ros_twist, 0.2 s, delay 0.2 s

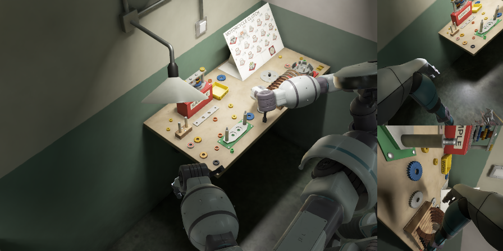R 648 -337 95, -6 -87 -49, 99 0 -13, 86, tips 21 -14 152, 21 129 153, 8 54 93. L 443 450 234, -25 5 -97, -95 17 25, 119, tips 22 14 152, 30 -130 154, 6 -130 154. Base. Camera -99 938 1428, 50 -46 -73, -73 -69 -6

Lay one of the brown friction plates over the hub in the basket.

right_twist: {linear: {x: 0.004, y: -0.061, z: -0.035}, angular: {x: -0.02, y: -0.04, z: 0.00}}
right_gripper: {position: 0.085}
right_thumb: {thumb_x: 0.000, thumb_y: 0.000, thumb_z: 0.000}
right_index: {index_x: 0.000, index_y: 0.000, index_z: 0.000}
right_middle: {middle_x: 0.000, middle_y: 0.000, middle_z: 0.000}
left_twist: {linear: {x: 0.000, y: 0.000, z: 0.000}, angular: {x: 0.00, y: 0.00, z: 0.00}}
left_gripper: {position: 0.119}
left_thumb: {thumb_x: 0.000, thumb_y: 0.000, thumb_z: 0.000}
left_index: {index_x: 0.000, index_y: 0.000, index_z: 0.000}
left_middle: {middle_x: 0.000, middle_y: 0.000, middle_z: 0.000}
cmd_vel: {linear: {x: 0.000, y: 0.000}, angular: {z: 0.00}}
